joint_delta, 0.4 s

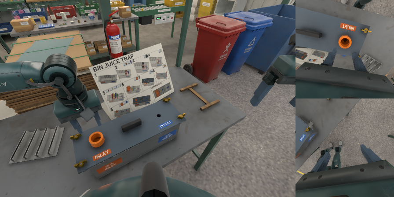R joints 96 72 -76 115 -80 107 46, 379 -329 317, 0 -1 -100, 0 -100 1, 96. L joints 93 56 -96 125 -91 86 99, 366 204 200, 1 0 -100, -51 86 -1, 50. Torso joints 492. Base. Camera 111 3 574, 72 2 -69, 3 -100 0

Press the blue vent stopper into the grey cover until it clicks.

R500500500500500499500500 L467516493356481476344500 B500500500
